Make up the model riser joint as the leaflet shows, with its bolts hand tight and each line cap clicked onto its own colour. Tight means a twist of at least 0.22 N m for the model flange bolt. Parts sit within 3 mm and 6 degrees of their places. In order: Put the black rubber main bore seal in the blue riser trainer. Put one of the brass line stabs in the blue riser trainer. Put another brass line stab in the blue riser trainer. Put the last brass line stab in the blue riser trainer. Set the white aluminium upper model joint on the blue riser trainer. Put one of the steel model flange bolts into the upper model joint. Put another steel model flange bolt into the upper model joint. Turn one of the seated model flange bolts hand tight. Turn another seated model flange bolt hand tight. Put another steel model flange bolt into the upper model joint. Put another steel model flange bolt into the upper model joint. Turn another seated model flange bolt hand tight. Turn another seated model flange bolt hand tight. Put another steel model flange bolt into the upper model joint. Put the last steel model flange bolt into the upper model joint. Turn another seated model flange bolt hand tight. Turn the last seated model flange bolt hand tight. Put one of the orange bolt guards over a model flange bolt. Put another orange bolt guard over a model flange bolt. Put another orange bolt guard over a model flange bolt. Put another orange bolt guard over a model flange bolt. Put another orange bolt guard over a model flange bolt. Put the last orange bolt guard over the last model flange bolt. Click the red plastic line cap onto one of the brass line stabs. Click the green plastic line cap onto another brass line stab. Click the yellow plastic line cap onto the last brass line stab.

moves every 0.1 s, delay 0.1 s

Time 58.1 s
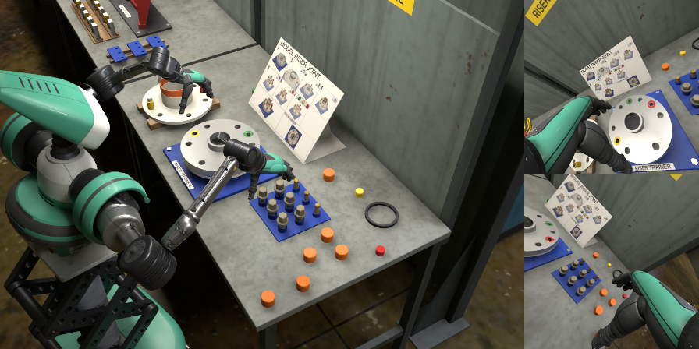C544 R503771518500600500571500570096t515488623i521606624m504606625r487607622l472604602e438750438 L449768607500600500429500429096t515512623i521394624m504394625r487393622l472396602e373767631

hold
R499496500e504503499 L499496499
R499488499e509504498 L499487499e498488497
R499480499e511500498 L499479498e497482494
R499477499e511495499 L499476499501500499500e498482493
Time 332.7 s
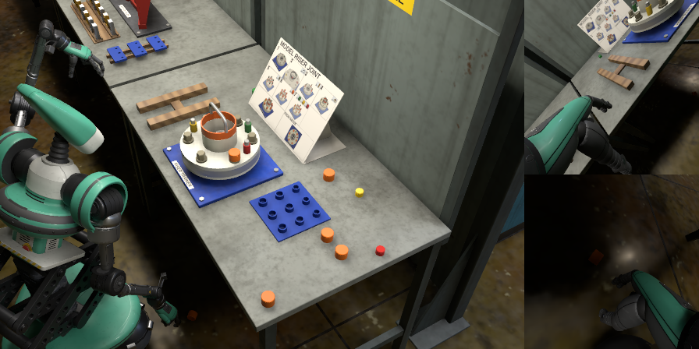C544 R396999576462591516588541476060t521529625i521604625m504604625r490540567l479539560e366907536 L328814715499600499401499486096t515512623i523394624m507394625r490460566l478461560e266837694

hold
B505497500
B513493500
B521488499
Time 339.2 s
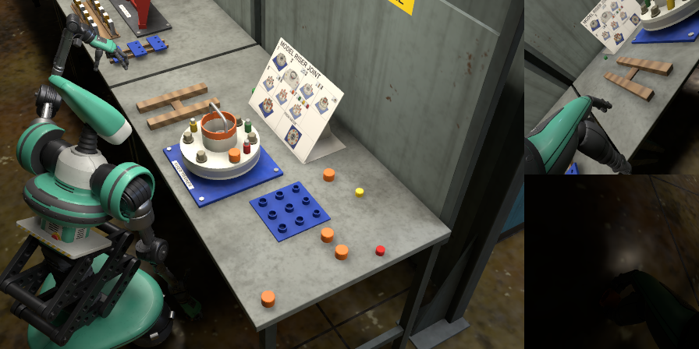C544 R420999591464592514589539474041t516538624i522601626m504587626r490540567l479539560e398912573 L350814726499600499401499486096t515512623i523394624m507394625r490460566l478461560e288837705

Rt499510496i500498500m501487498
Rt498510496i499496500
Rt498513495
Rt498514494m502487497
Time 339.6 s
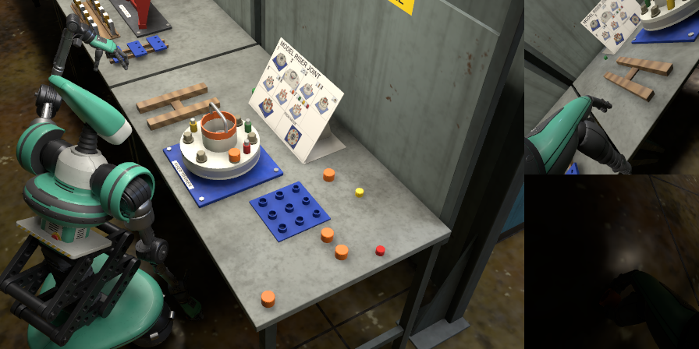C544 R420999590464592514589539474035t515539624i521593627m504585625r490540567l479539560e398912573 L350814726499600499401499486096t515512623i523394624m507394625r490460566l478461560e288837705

hold
Rt500501501i500498500m500494500
Rt501504500i500493500m499490500
Rt502507499i500493500
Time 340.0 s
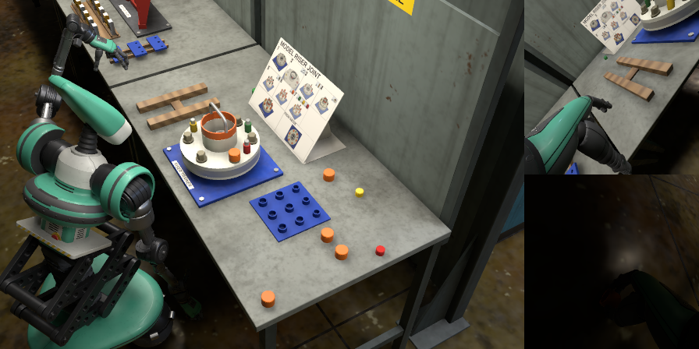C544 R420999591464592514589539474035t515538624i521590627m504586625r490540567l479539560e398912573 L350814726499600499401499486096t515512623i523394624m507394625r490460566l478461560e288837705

Rt502512496i500494499
Rt500512496i501493499
Rt498511496i501490499m500492499
Rt497511496i501486499
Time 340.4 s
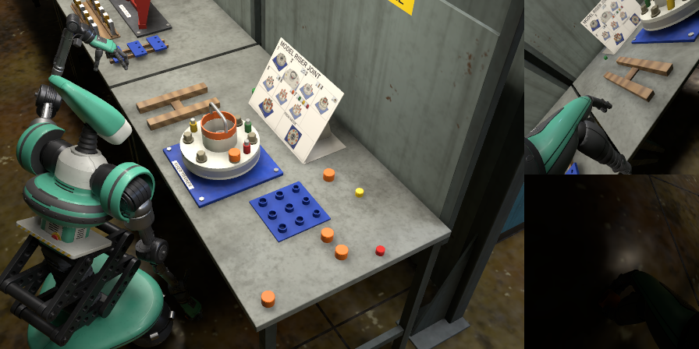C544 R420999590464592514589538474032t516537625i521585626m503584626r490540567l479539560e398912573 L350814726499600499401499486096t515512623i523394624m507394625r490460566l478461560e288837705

hold
hold
hold
hold
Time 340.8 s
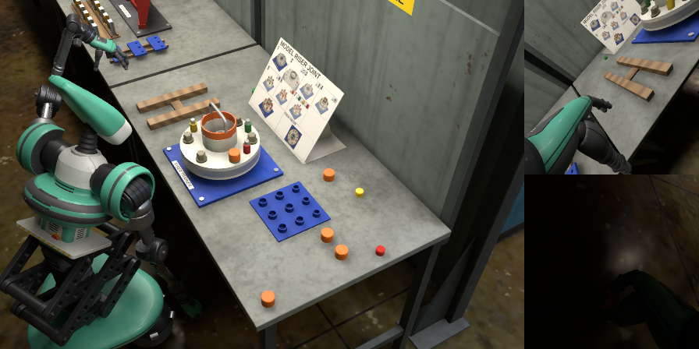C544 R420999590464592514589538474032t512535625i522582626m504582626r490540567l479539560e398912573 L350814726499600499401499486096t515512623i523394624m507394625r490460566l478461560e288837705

R500498500
R500497500
R500496500
R501494500
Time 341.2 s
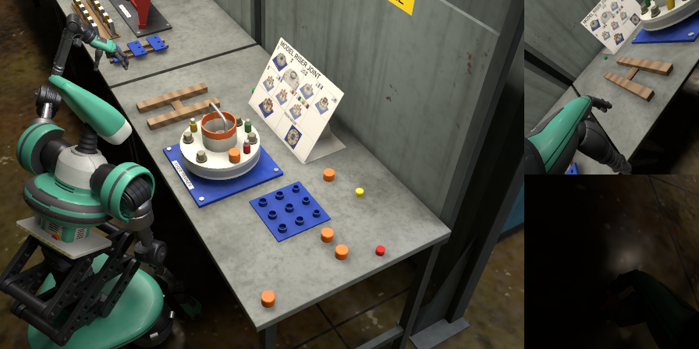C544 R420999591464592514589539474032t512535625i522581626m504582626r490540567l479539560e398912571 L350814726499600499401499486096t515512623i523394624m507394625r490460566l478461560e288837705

R501492499500500499500
R501489499
R500487500
R500484500
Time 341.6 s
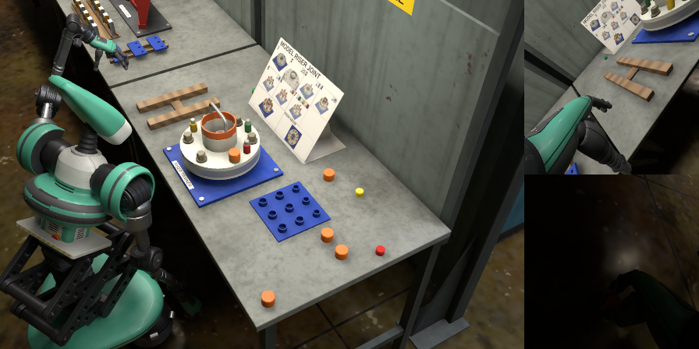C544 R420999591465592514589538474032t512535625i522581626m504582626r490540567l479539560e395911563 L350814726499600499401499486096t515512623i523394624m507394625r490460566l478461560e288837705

R501482500
R502480499e500493473
R501479500e501492474
R500479499e499492476
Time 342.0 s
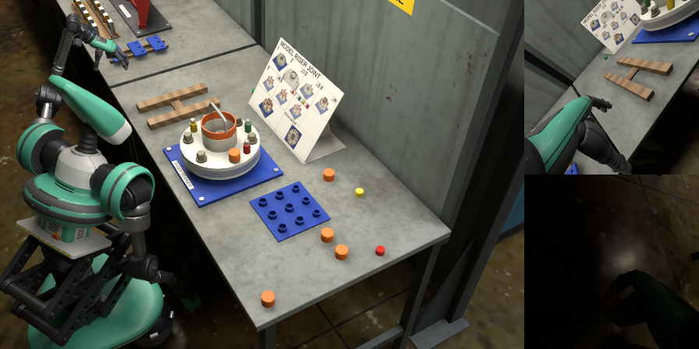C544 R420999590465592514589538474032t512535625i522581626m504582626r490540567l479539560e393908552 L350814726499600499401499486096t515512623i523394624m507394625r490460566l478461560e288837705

R500479500e498492480
R500482500e499493483
R501484500
R500488499
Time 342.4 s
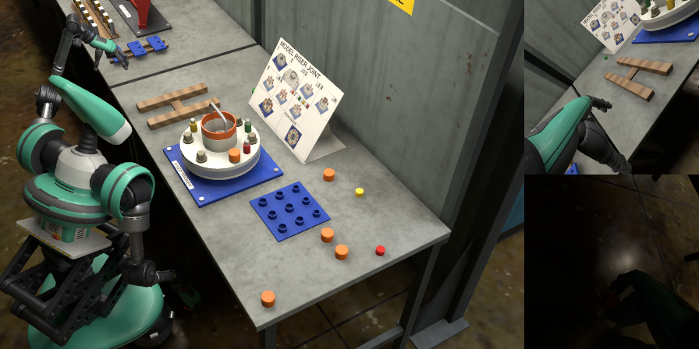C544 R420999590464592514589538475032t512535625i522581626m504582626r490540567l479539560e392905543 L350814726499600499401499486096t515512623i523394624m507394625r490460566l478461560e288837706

R501492500
R500496500
hold
hold
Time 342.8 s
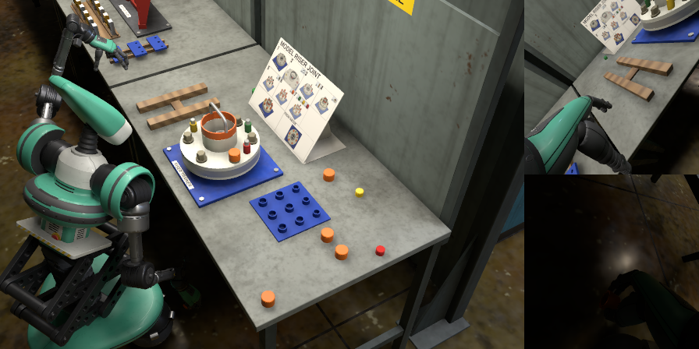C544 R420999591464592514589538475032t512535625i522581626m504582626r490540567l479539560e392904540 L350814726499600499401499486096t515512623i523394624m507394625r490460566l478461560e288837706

hold
B497499497
B489498487
B478496472
B466495457
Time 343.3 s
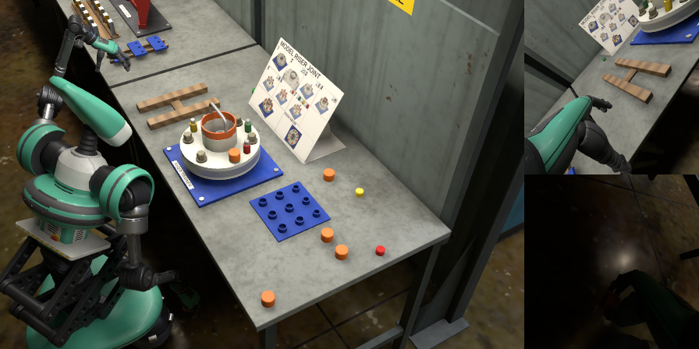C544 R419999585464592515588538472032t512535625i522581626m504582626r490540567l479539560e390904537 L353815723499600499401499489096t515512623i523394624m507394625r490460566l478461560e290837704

B456493446
B449492436
B444492430
B441493426
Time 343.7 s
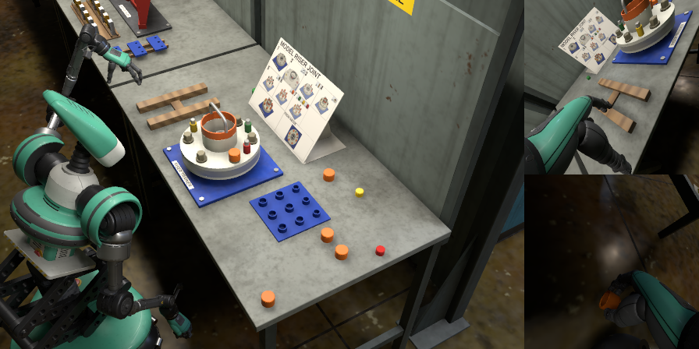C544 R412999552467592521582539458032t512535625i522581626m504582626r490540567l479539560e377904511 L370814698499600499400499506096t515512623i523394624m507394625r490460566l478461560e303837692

B440492426
B443492429
B449493436
B457494446
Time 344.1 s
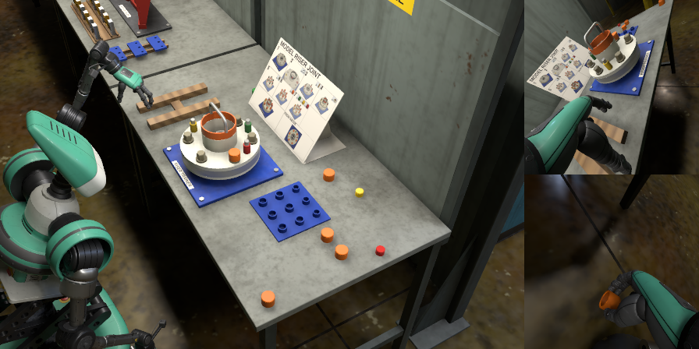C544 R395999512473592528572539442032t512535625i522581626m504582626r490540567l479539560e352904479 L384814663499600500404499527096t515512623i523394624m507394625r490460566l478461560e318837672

B466494458
B478496472
B490498487
hold
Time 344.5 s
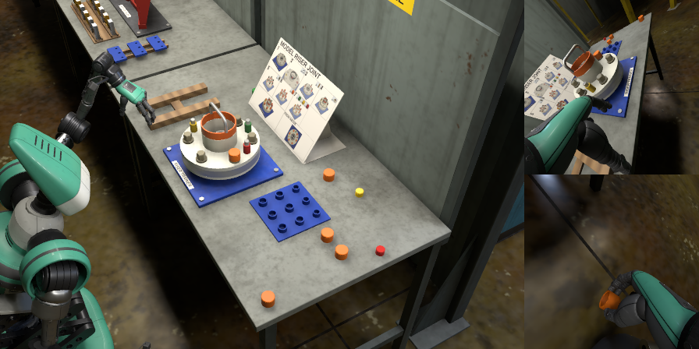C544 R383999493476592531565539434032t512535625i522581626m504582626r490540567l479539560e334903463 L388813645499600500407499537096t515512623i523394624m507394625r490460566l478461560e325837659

hold
hold
hold
hold
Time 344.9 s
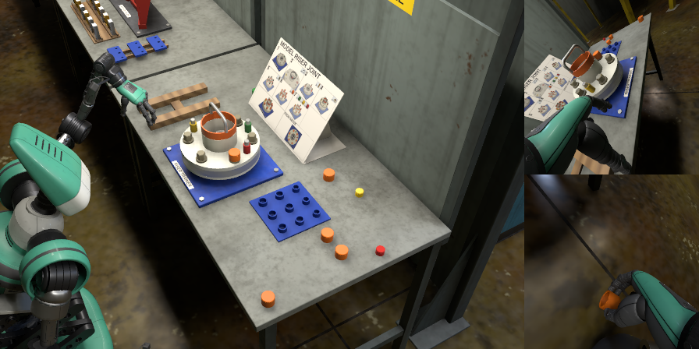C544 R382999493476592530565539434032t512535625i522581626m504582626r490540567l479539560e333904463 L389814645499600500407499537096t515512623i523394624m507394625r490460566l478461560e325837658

hold
hold
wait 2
R501497500e498498503 L499496499
R502492501e494494507 L498490499e498491498
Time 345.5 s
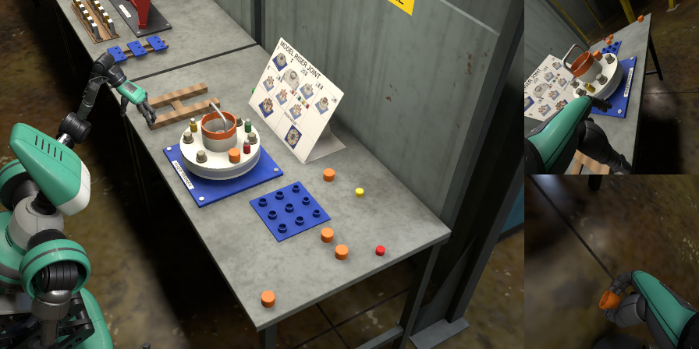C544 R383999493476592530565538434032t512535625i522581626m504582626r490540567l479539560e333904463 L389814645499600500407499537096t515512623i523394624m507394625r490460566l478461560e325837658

R502486502500500499500e492489510 L497484499500500499500e497485496
R501482501e493484511 L498480499501500499500e495481495
R501478501e493479511 L498477499e494476493
R501475501e493477510 L499473499e495472493
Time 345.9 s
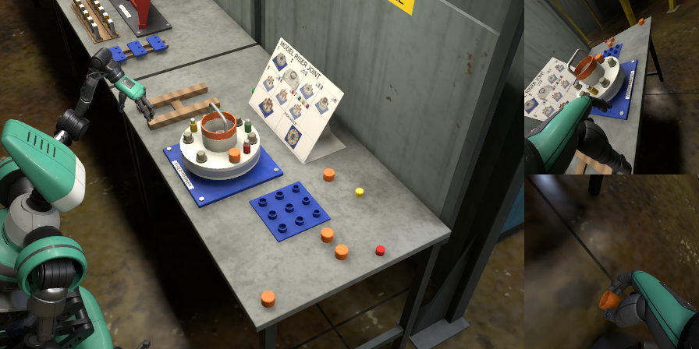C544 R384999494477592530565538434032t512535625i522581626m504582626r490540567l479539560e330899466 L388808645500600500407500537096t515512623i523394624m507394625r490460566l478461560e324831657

R500473501501500500500e492476508 L499472500e496471492
R500474500e494476506 L500474500e496472493
R500477501e497477507 L500477500500500499500e494474493
R500479500e499477507 L500479500e493476494
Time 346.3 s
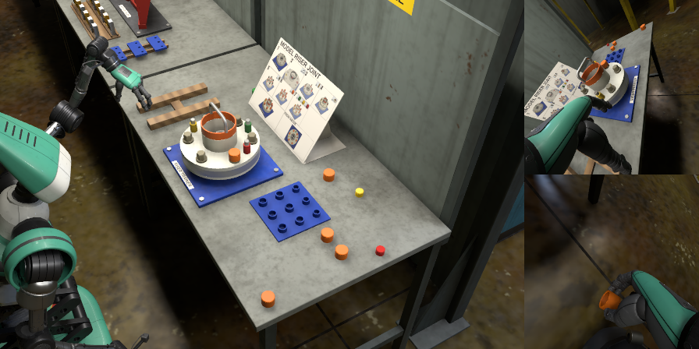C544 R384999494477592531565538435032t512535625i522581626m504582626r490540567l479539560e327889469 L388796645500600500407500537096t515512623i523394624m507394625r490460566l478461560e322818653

R499480500e500477507 L499480500e493476494
R499479500e500477506 L500479500e494475494
R500478500e499477506 L500479500e495474493
R500479500e500477506 L500480500e495475494
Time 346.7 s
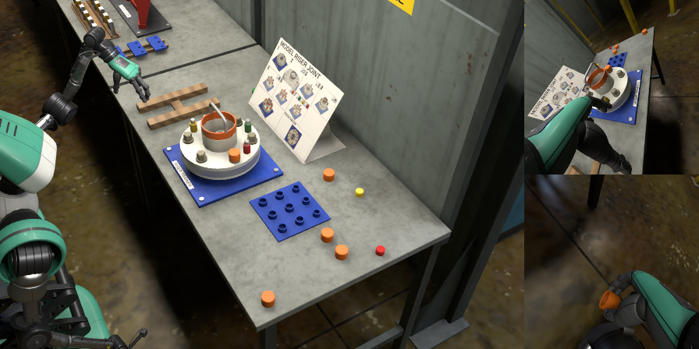C544 R384997494477592531565538435032t512535625i522581626m504582626r490540567l479539560e327879472 L387787645501600500407501537096t515512623i523394624m507394625r490460566l478461560e319807651

R499479500e500477505 L500479500e495475494
R499480500e501477505 L500480500e495475494
R499481500e502477506 L500480500e495476494
R500480500e502477505 L500480500e496476494
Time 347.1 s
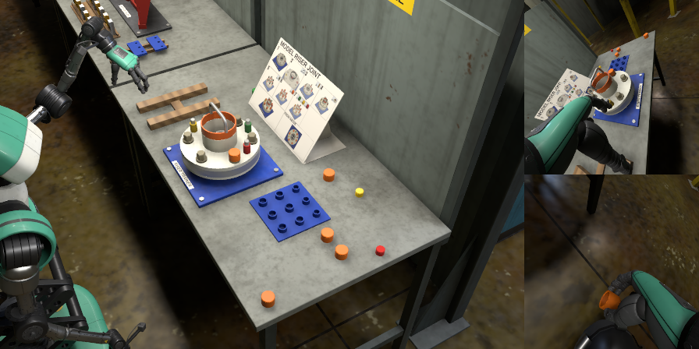C544 R384988494477592531565538434032t512535625i522581626m504582626r490540567l479539560e327870474 L388778645501600500407500537096t515512623i523394624m507394625r490460566l478461560e317797648

R499478500e500477504 L501479500500500500500e496475493
R499478499e500477504 L501480500e496475493
R498480499e502477505 L500480501e496475494
R499481500e504477505 L500481500e496476494
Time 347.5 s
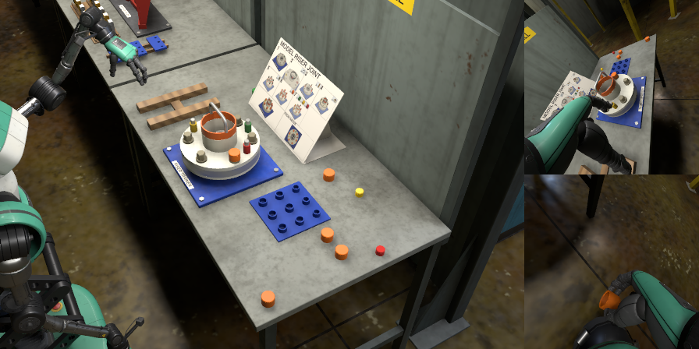C544 R384979494477592531565538434032t512535625i522581626m504582626r490540567l479539560e327860476 L388770645500600500407500537096t515512623i523394624m507394625r490460566l478461560e316786645

R499480500499499501500e503477504 L501481500e497476494
R499479500e502478504 L501481500e498477493
R498480500e501477504 L500481501500500501500e499477493
R498480500e501477504 L500480501e499476493
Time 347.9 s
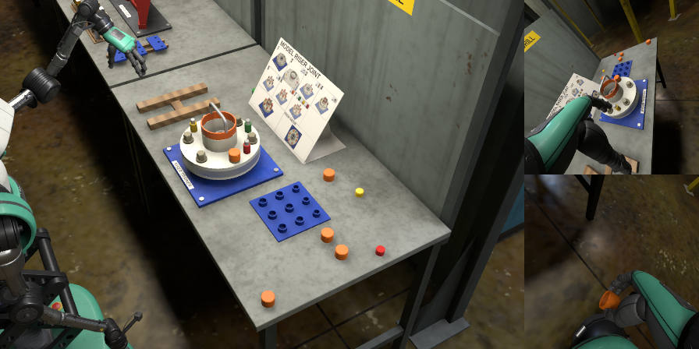C544 R384971494476592530565538435032t512535625i522581626m504582626r490540567l479539560e328850478 L388762645500600500407500537096t515512623i523394624m507394625r490460566l478461560e314776642

R499481499e503477504 L501482501e498478494
R498484499e508477506 L501486500e497481495
R498489499e511481506 L501491500e498487496
Re507489505 L501496501e500494497
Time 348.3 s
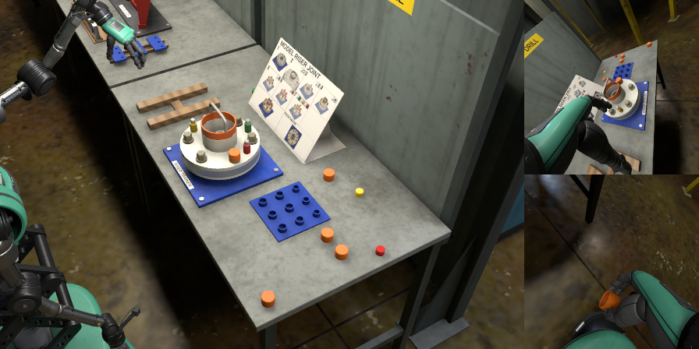C544 R383963493476592530565538434032t512535625i522581626m504582626r490540567l479539560e330840480 L388754645499600500407499537096t515512623i523394624m507394625r490460566l478461560e314767640

R499499499
R500500500500500501500
R500499500 L500498499500500500500
hold
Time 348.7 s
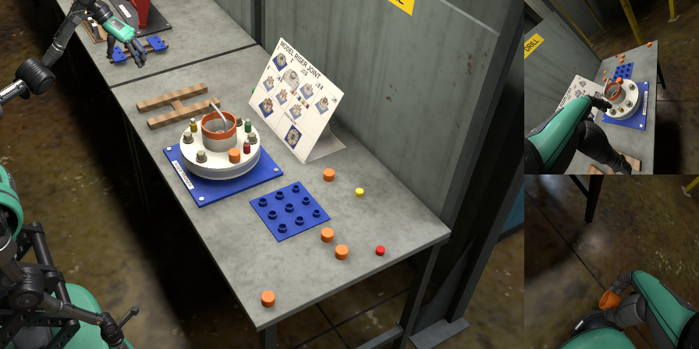C544 R382962493476592530565539434032t512535625i522581626m504582626r490540567l479539560e332838481 L389754646499600500407499537096t515512623i523394624m507394625r490460566l478461560e314765639

hold
R504493499498498499500
R508485498495495498500
R513477496493492497500e482500487
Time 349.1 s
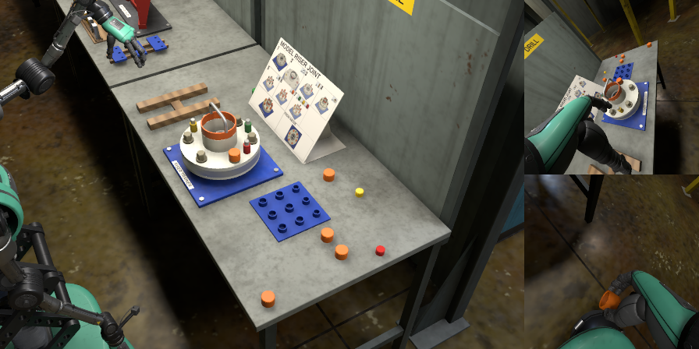C544 R383961493476593529566538435032t512535625i522581626m504582626r490540567l479539560e331838481 L389754645499600500407499537096t515512623i523394624m507394625r490460566l478461560e314765639

R516472494492490496500e485500478
R517469494491489495500e490498473
R517469495490489495500e496497471
R517469495490489496500e503496470 L500499500
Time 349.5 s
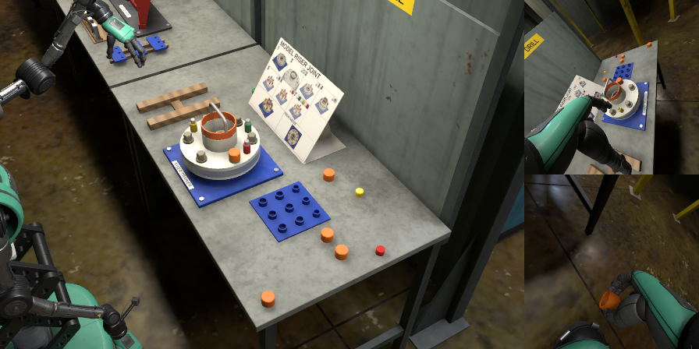C544 R389950490478596514576527441032t512535625i522581626m504582626r490540567l479539560e324838473 L389754645499600500407499537096t515512623i523394624m507394625r490460566l478461560e314765639

R516469495490488496500e503496474
R516468495491488496500e501495480
R516469495491488496500e499496485
R516469495490488496500e496497490
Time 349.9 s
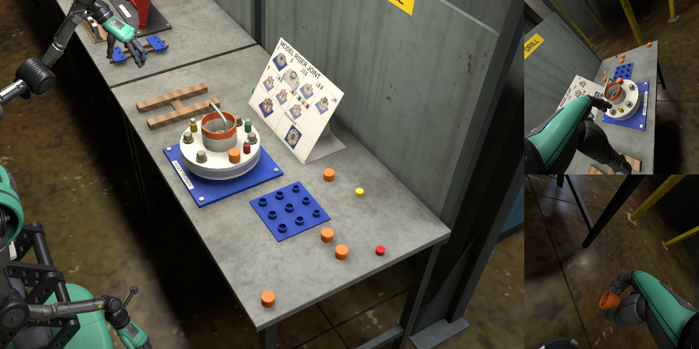C544 R395937488483598497586514451032t512535625i522581626m504582626r490540567l479539560e325836462 L389754645499600500407499537096t515512623i523394624m507394625r490460566l478461560e314765639

R515469496490489496500
R515468496490489496500
R514469496490488496500
R514469497490488496500
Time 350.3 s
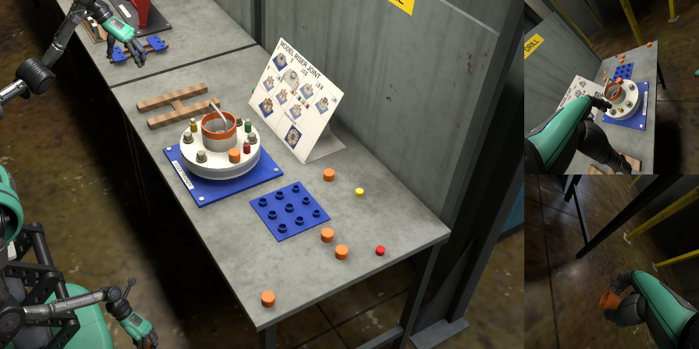C544 R402924486490598481594502466032t512535625i522581626m504582626r490540567l479539560e323835458 L389754645499600500407499537096t515512623i523394624m507394625r490460566l478461560e314765639

R514469498490488496500
R513469498490489496500
R512469498490489496500
R512468499490488495500
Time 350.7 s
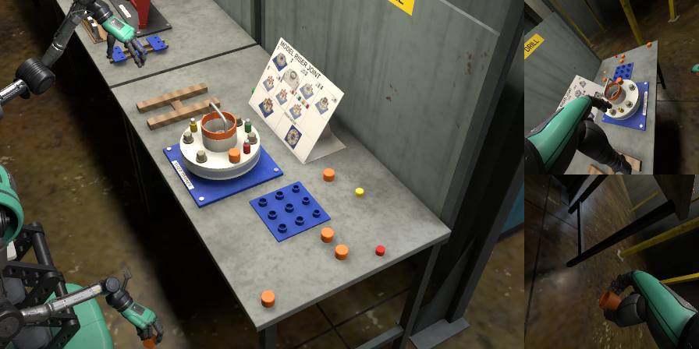C544 R408911484501594466598493483032t512535625i522581626m504582626r490540567l479539560e324833452 L389754645499600500407499537096t515512623i523394624m507394625r490460566l478461560e314765639

R512468499490488495500e508493484
R511468500490489496500
R511468500490489496500
R510468502490488496500
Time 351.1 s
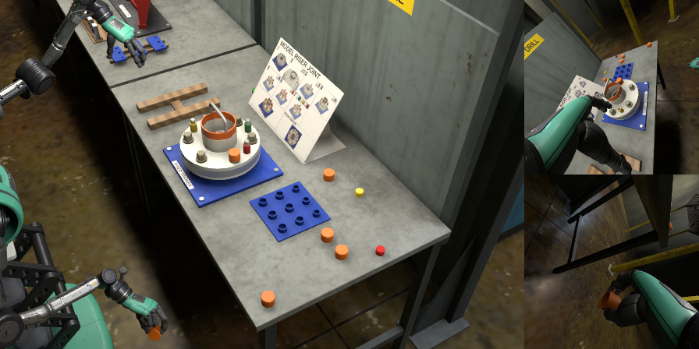C544 R413897484514587453599485502032t512535625i522581626m504582626r490540567l479539560e327830446 L389754645499600500407499537096t515512623i523394624m507394625r490460566l478461560e314765639

R509468502490488496500
R509469502490488496500
R508470503489488496500
R508470504489488495500e511489486
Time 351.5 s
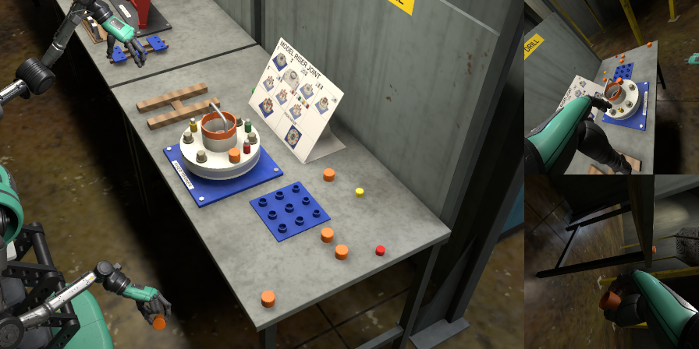C544 R418883484528578445596481522032t512535625i522581626m504582626r490540567l479539560e330826440 L389753645499600500407499537096t515512623i523394624m507394625r490460566l478461560e314765639

R508470504490488495500e512488485
R509470504490488495500
R509471505489487496500
R510471506489487496500
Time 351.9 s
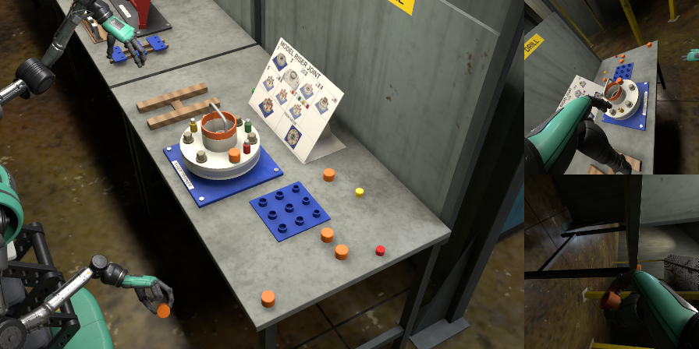C544 R422870486544567440589479541032t512535625i522581626m504582626r490540567l479539560e335822434 L389754645499600500407499537096t515512623i523394624m507394625r490460566l478461560e314765639

R510471507489488496500
R511471508490488495500
R513472509490488495500
R515472509490488496500
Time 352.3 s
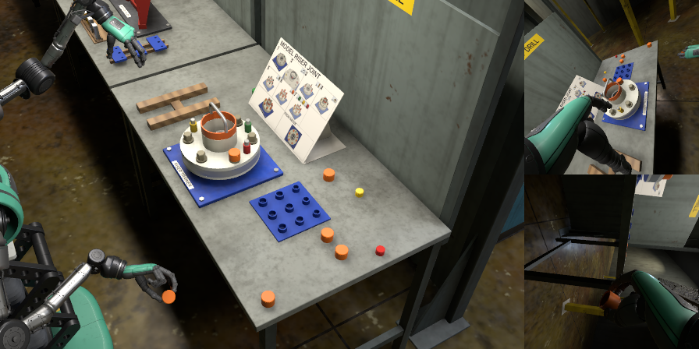C544 R426857489559554440578482560032t512535625i522581626m504582626r490540567l479539560e340817430 L389753645499600500407499537096t515512623i523394624m507394625r490460566l478461560e314765639

R516472511491489496500e519486493
R518473512491489496500
R521474514492490496500
R524475516493491497500
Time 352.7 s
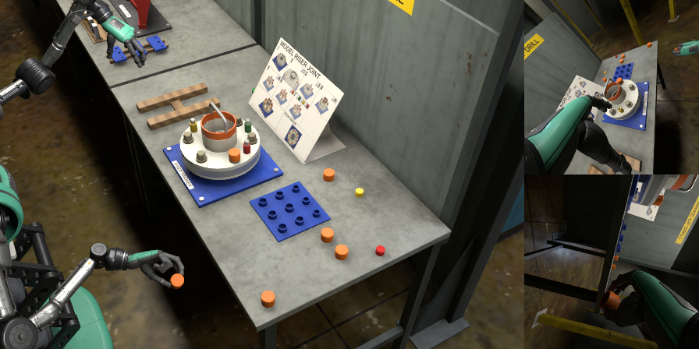C544 R434845494572542444565488575032t512535625i522581626m504582626r490540567l479539560e348811427 L389753645499600500407499537096t515512623i523394624m507394625r490460566l478461560e314765639

R526476517493491497500
R528479518493491497500
R529482519493492497500
R531486521494492497500
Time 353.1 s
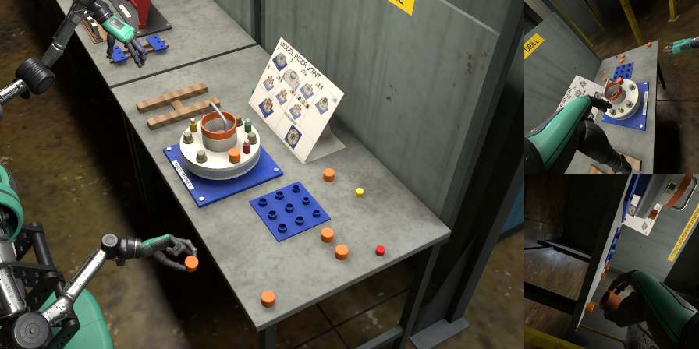C544 R445835501580532450555494583032t512535625i522581626m504582626r490540567l479539560e356810430 L389753645499600500407499537096t515512623i523394624m507394625r490460566l478461560e314765639

R533490523495493498500
R534495524496494498500
R535501525497495499500
R534510526
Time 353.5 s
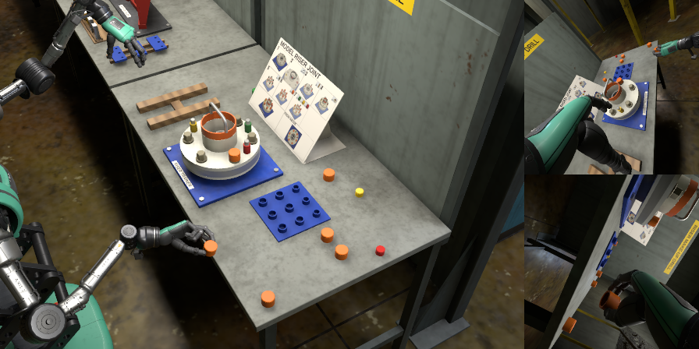C544 R459830511586525455547499588032t512535625i522581626m504582626r490540567l479539560e364813439 L389753645499600500407499537096t515512623i523394624m507394625r490460566l478461560e314765639

R532516526500498500500
R525519522
R518517517
R511513511
